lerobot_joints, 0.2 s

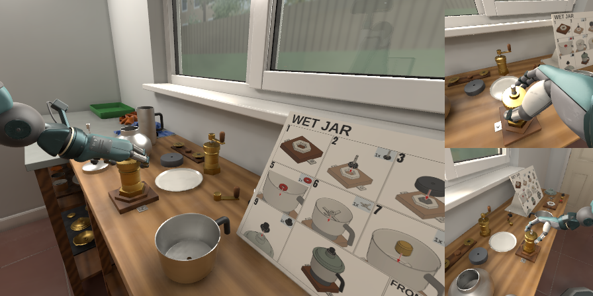R joints -4 12 138 -25 58, 560 69 906, 44 54 -72, 78 -63 -1, 63, tips 14 8 125, 24 85 126, 6 85 125. Torso joints 530. Base. Camera 398 -480 1152, 62 70 -36, 75 -66 2
{"j1.pos": -3.7, "j2.pos": 12.3, "j3.pos": 138.2, "j4.pos": -25.2, "j5.pos": 58.5, "grip.pos": 65, "thumb_x.pos": 13.9, "thumb_y.pos": 7.5, "thumb_z.pos": 124.5, "index_x.pos": 24.2, "index_y.pos": 85.2, "index_z.pos": 125.8, "middle_x.pos": 6.0, "middle_y.pos": 84.9, "middle_z.pos": 125.0, "t1.pos": 529.6, "forward.pos": 0.0, "left.pos": 0.0, "turn_left.pos": 0.0}

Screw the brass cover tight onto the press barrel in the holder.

{"j1.pos": -4.1, "j2.pos": 11.1, "j3.pos": 132.8, "j4.pos": -11.6, "j5.pos": 46.3, "grip.pos": 66, "thumb_x.pos": 14.0, "thumb_y.pos": 7.0, "thumb_z.pos": 124.5, "index_x.pos": 24.2, "index_y.pos": 85.6, "index_z.pos": 125.8, "middle_x.pos": 5.9, "middle_y.pos": 85.3, "middle_z.pos": 125.0, "t1.pos": 529.6, "forward.pos": 0.1, "left.pos": 0.0, "turn_left.pos": 0.0}
